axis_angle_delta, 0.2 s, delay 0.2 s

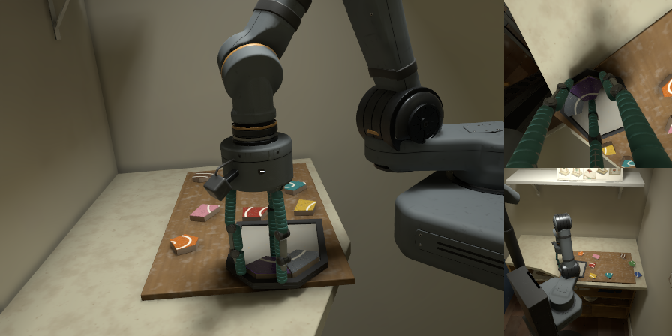R 276 328 889, 0 0 -100, 62 78 0, 62. Base. Camera -141 721 1243, 70 -64 -33, -69 -72 -8

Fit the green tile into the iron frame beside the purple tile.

position: 2.0 -1.4 3.0; rotation: 0.22 -0.33 0.92 6.6; gripper: 7.4
base: 0.0 0.0 0.0
